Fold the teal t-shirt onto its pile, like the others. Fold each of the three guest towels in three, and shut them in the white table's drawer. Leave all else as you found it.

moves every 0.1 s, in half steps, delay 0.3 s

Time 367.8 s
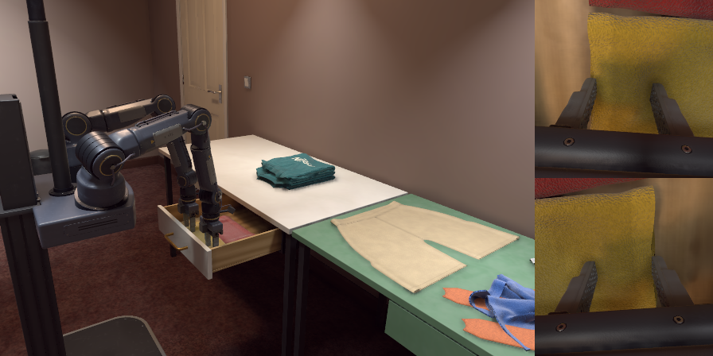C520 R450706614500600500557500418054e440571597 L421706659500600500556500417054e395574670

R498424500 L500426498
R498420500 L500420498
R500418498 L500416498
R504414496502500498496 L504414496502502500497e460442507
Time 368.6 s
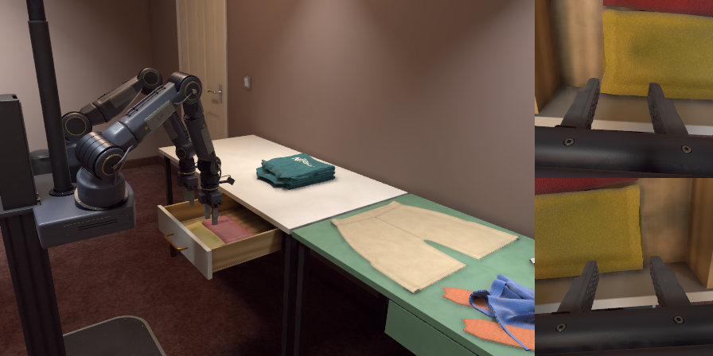C520 R452672614501600501556500417051e434541585 L422672658501600501556500417048e381547671

R530424475502500498500 L530424473502500498500
R530428473502502498497 L533428471502500496500
R531438469502502498500 L535438467
R537444463502500496500 L539442459502500498497
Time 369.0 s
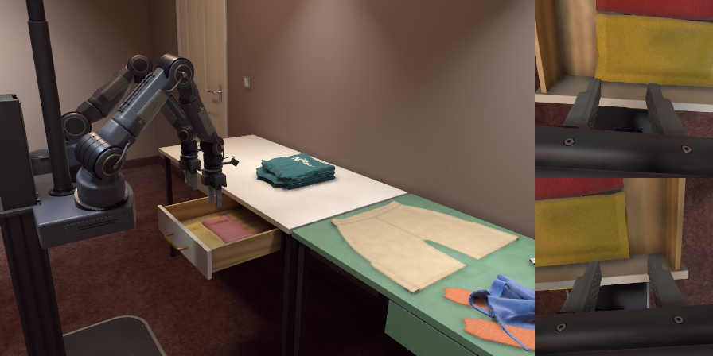C520 R457655610502600502556500417046e431531576 L427655654502600502556500417045e377539669

R543448457 L545446453502500496500
R543452453500500498500 L545452449
R545458453502500496500 L547458447502500498500e524502474
R543464453502500496497 L547466449502500498500
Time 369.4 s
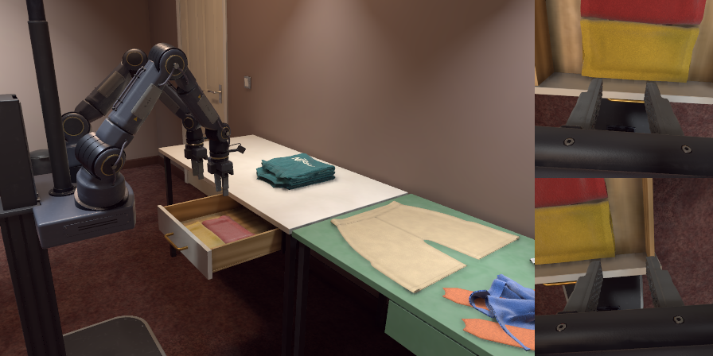C520 R465640602505600504556500417043e429522561 L437640645505600503556500417042e376532661

R541468453 L545470451502500498500
R535476461 L537478457502500498500
R522486476500500498500 L524486474
L506496492500500498500
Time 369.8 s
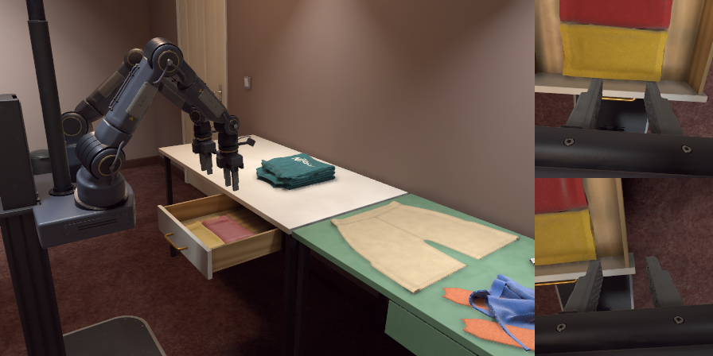C520 R474633592507600505556500417042e428520553 L446633635506600504556500417042e380532656

L498498500
hold
hold
hold
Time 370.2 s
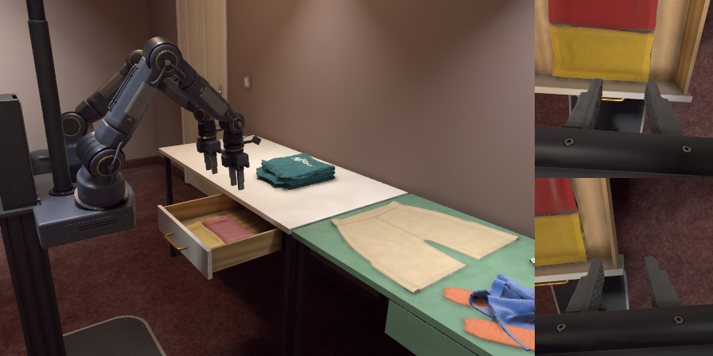C520 R478631588507600505556500417040e428519549 L451631630507600505556500417042e383533652

R498498500
hold
R498498502 L496500502
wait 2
R496498500
hold
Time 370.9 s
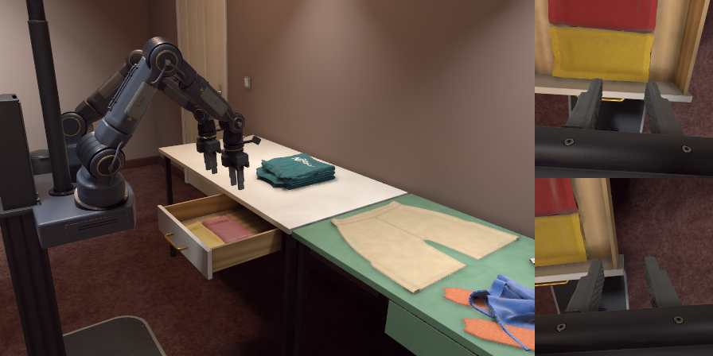C520 R478631588507600505556500417040e429519549 L450631630507600505556500417042e383533652

hold
B501498500
B502493500
B504488500
B506483500
B508479500
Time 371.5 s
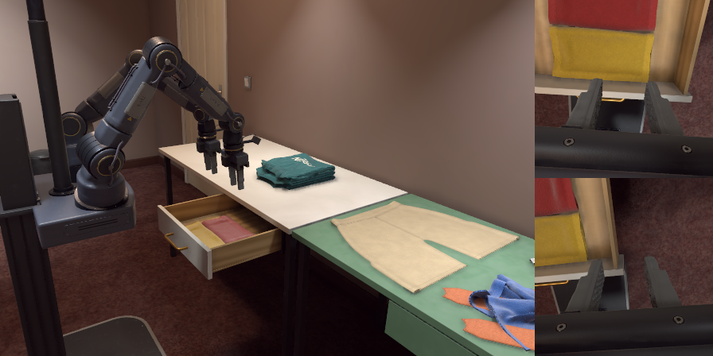C520 R479630588507600505556500417040e429519548 L451631630507600505556500417042e384533651

B510475501
B511471501
B512466500
B514461500
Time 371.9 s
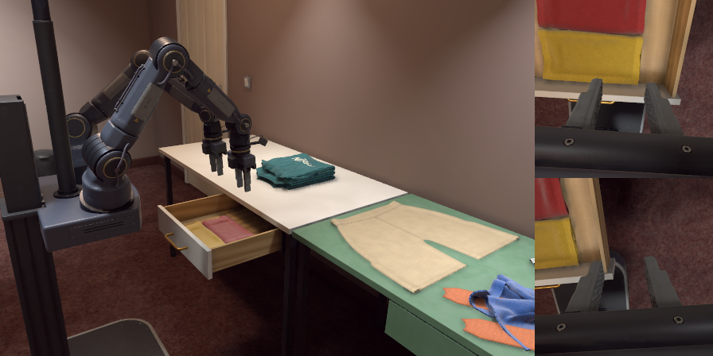C520 R487630582507600505556500417040e437519543 L459631624507600505556500417042e391533646

B516458501
B518454501
B519450500
L498498498 B519447500
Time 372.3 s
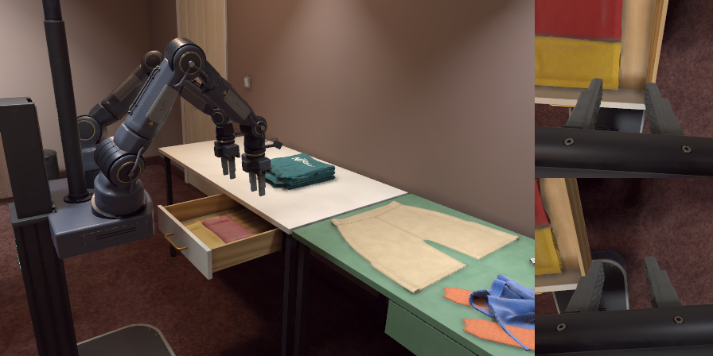C520 R499630573507600505556500417040e447519535 L471631615507600505556500417042e401533638

B520445501
B521443501
B523439501
B524436501
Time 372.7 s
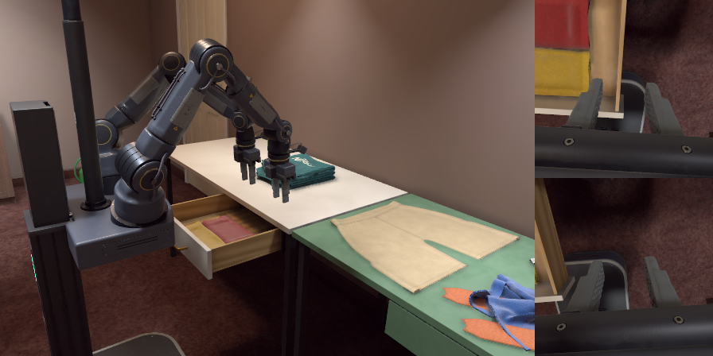C520 R521631558507600505557500417040e471519518 L493631599507600505556500417042e425533621

B524436500
R496496500 B525433500
B525432501
B525432501
